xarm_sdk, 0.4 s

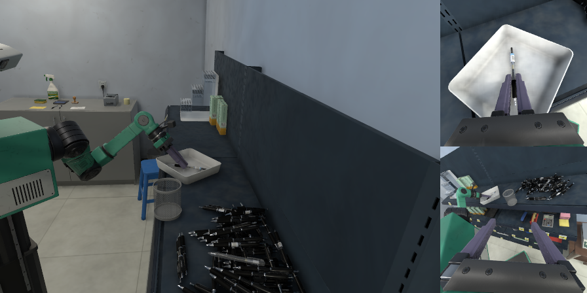R 309 -78 251, 18 85 -50, 82 -41 -39, 80. L 213 555 21, 61 31 -73, 45 -89 0, 10. Camera 897 -178 511, -53 76 -38, 80 59 5
right.set_servo_cartesian([309.3, -78.2, 251.4, -141.7, -50.7, 32.3])
right.set_gripper_position(850)
left.set_servo_cartesian([212.8, 555.4, 21.1, -179.8, -43.3, 26.9])
left.set_gripper_position(101)

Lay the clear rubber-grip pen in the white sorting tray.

right.set_servo_cartesian([309.4, -78.0, 251.4, -141.7, -50.7, 32.3])
left.set_servo_cartesian([212.4, 555.2, 19.4, -179.8, -43.2, 26.9])
left.set_gripper_position(260)
